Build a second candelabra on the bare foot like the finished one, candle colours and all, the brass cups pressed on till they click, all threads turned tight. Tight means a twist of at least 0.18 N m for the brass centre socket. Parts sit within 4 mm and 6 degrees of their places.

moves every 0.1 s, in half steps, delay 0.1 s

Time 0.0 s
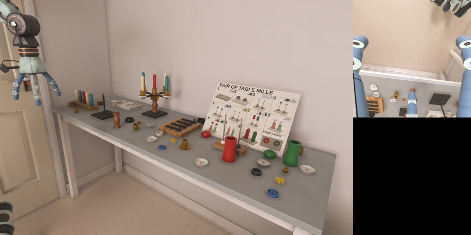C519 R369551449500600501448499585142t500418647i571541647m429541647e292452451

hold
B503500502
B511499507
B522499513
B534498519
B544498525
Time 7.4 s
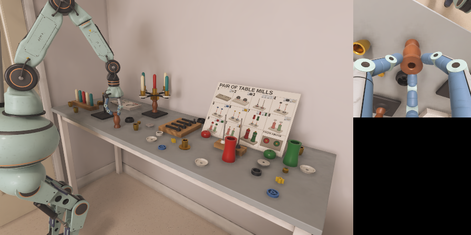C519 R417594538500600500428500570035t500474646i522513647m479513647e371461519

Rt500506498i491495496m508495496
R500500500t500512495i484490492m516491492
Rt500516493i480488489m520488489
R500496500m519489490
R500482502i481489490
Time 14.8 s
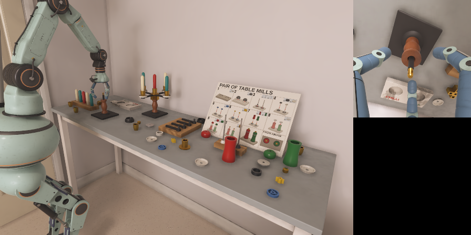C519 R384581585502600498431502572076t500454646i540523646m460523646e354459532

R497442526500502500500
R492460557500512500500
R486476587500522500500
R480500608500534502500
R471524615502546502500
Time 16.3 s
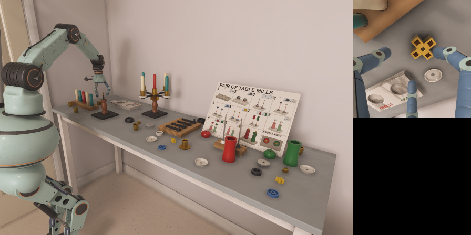C519 R358597648500600499521501598076t500454646i540523646m460523646e347494572

R488516517504502501500
hold
hold
R500500500500500500500
R500500500
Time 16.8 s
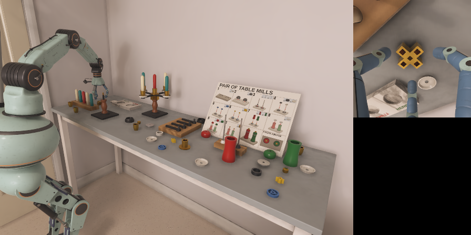C519 R355601652500600500526500597076t500454646i540523646m460523646e346499575

R500504498t500501500i499500500m501499500
R503516496t500506499i492496499m507496499
R503528496t500501500i499500500m501499500
R501540496500498500500t500508499i490494498m510494498
R500546498t500499501i502501501m498501501
R500536498
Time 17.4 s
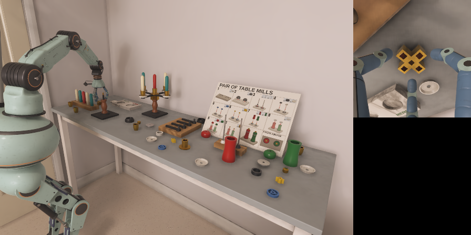C519 R355607651500600500525500597067t500458646i535521646m465520646e346502576

R500524500i505503501m495503501
R500510500
hold
hold
Rt500505500i496497500m504498500
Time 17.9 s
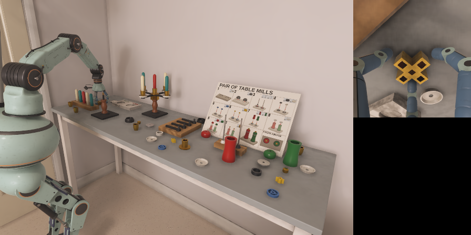C519 R355612651500600500525500597071t500457647i538522647m462522647e346505578

hold
Rt500505500i496497500m504497500
Rt500506500i495498500m504497500
Rt500506500i495498500m504497500
Rt500506500i495498500m505498500
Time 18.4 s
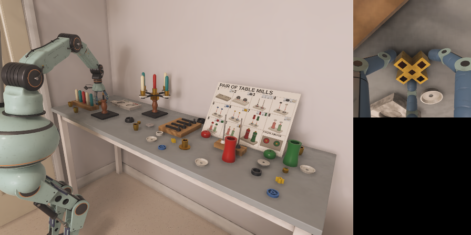C519 R355612651500600500525500597058t500464647i532519647m467519647e346505578

Rt500506500i496497500m505498500
Rt500501500i496497500m505498500
Ri500499500m504497500
Rt500502500i499499500m500499500
Rt500512496i489494496m510494496
Rt500520493i478488491m520489491
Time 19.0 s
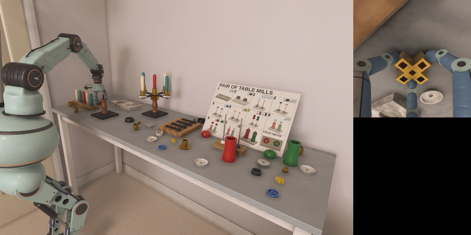C519 R355612651500600500525500597048t500468647i528516647m473516647e346505578

R500498500t500524490i472484486m527484486
R502480498
R507456493
R520426474500502500500
R534404456500504500500
R546394440500506500500
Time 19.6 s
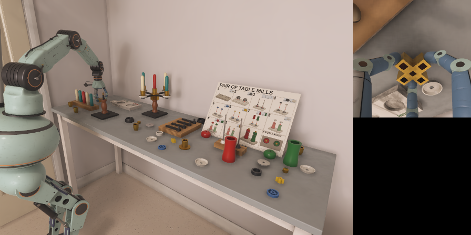C519 R357604649500600500526500597045t500471646i527516646m474516646e347498574

R552400426498506500500
R554412410498508500500
R554424398498508500500
R555436388500508500500
R556444382500508500500
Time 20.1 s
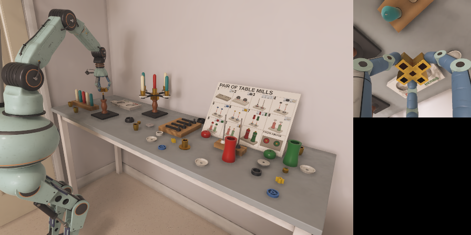C519 R368581630500600501531500595045t500471646i526516646m474516646e352474555

R556450380498510500500
R554456382498508500500
R551466388498506500500
R547478401498506500500
R534498430
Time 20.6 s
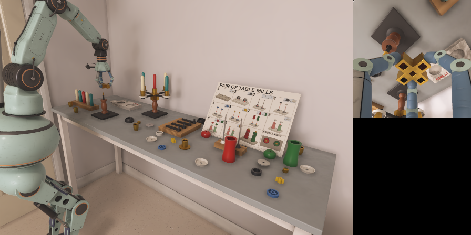C519 R384568596499600502539499592045t500471646i526516646m473516646e352458531

R519514460
R508514483
hold
hold
hold
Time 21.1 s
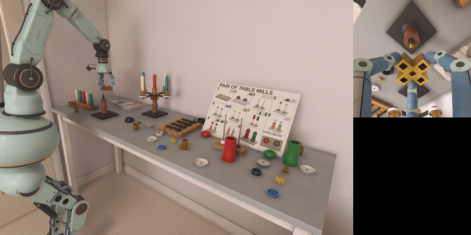C519 R389569586499600501540499592045t500471646i526516646m473516646e353456526

R494500499498500498500
R486502498498498498500
R476502497
R473504494500498498500
R476508495500498498500
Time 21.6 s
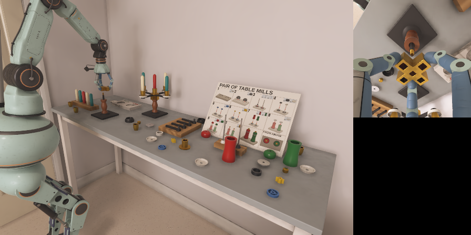C519 R385570585501600500539500592045t500471646i526516646m473516646e351455525

R482510498
R490510499500498500500
R496510499
R498510500
R500512500
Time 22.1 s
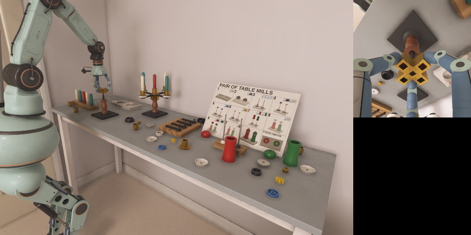C519 R382573585501600500538499593045t500471646i526516646m473516646e351455526

R500512500
R500512498
R500512498
R500512500
R500516500
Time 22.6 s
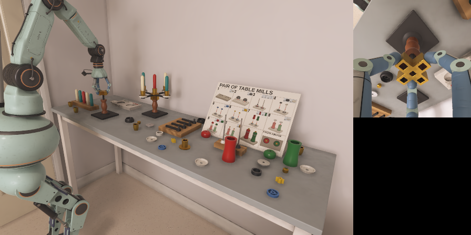C519 R382576585501600500538499593045t500471646i526516646m473516646e352456527

R500522500
R500524500
R498524500
R500520500
R500514500
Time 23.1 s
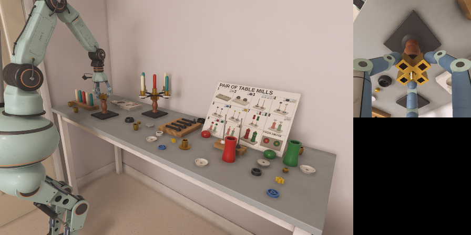C519 R382583585501600500538499593045t500471646i526516646m473516646e353458531

R500508500
Ri475483486m527485486
hold
hold
R500500500t500511497i486491495m514492495
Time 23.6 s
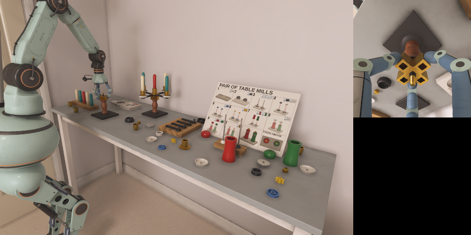C519 R382585585501600500538499593045t500470646i527515646m474516646e354459532

Rt500501500i499500500m500499500
Rt500498500i501501500m498501500
Rt500496500i503502500m497502500
Rt500490500i508505500m492504500
Rt500490500i509505500m491505500
Rt500494500i505503500m494503500
Rm498501500
